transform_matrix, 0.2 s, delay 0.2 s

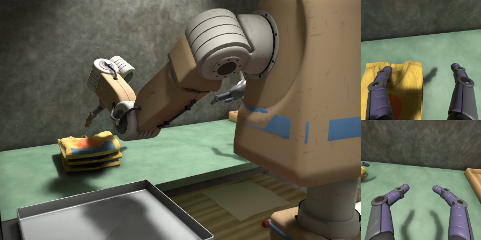R 513 -15 969, 87 21 -44, 23 -97 0, 50, tips 0 -33 146, 0 33 146. L 616 356 903, 62 3 -78, 6 -100 1, 126, tips 0 74 146, 0 -74 146. Base. Camera -462 561 1175, 89 -39 -24, -39 -92 1
right matrix: 0.426 0.231 0.875 0.513 0.101 -0.973 0.208 -0.015 0.899 0.000 -0.438 0.969; gripper: 0.050; thumb: 0.000 -0.033 0.146; index: 0.000 0.033 0.146
left matrix: 0.778 0.059 0.625 0.616 0.050 -0.998 0.032 0.356 0.626 0.006 -0.780 0.903; gripper: 0.126; thumb: 0.000 0.074 0.146; index: 0.000 -0.074 0.146
base: 0.000 0.000 0.000

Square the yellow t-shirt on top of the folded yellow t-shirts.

right matrix: 0.426 0.231 0.875 0.513 0.100 -0.973 0.208 -0.016 0.899 -0.001 -0.437 0.969
left matrix: 0.747 0.059 0.663 0.614 0.046 -0.998 0.038 0.359 0.664 0.002 -0.748 0.915; thumb: 0.000 0.075 0.146
